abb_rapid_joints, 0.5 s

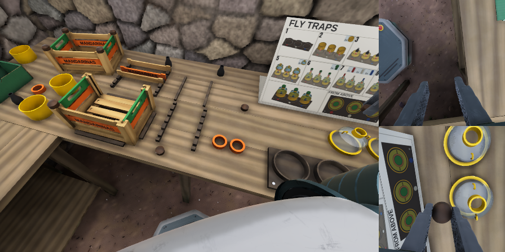R joints 95 109 -88 100 -91 97 -50, 285 -746 133, 0 -1 -100, -65 76 -1, 32. L joints 119 84 -99 131 -75 103 14, 381 435 217, 0 0 -100, 57 82 0, 46. Torso joints 686. Base. Head -18 54. Camera 121 -24 561, 55 -18 -81, -32 -95 0
T_ROB_R: MoveAbsJ [94.9,109.4,-88.0,100.0,-91.3,96.5,-49.8], vmax, fine, tool0;
T_ROB_R: g_MoveTo 32.4;
T_ROB_L: MoveAbsJ [118.6,83.7,-98.7,131.3,-74.6,102.6,14.3], vmax, fine, tool0;
T_ROB_L: g_MoveTo 45.6;
Set_torso [685.7];
Set_base [0.0,0.0,0.0];
Set_head [-18.5,54.3];

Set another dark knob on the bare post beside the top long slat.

T_ROB_R: MoveAbsJ [95.6,102.8,-84.6,121.7,-85.3,99.7,-21.1], vmax, fine, tool0;
T_ROB_R: g_MoveTo 22.6;
T_ROB_L: MoveAbsJ [118.7,83.7,-98.7,131.3,-74.5,102.7,14.3], vmax, fine, tool0;
Set_base [-0.1,-0.1,0.0];
